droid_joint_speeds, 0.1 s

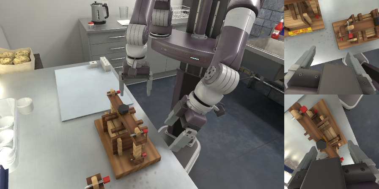R joints -21 36 22 76 0 47 160, 501 -20 269, 1 0 -100, -66 76 -1, 94. L joints 10 37 33 63 35 41 -88, 590 196 252, 25 -34 -91, -79 -61 0, 94. Torso joints 841. Base. Camera 964 335 673, -67 -46 -58, -59 81 4

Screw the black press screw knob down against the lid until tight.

[0.00, -0.02, 0.00, 0.02, -0.01, 0.02, -0.04, 0.00, 0.00, 0.00, 0.00, 0.00, 0.00, 0.00, 0.00, 0.00, 0.000, 0.000, 0.000, 0.00]
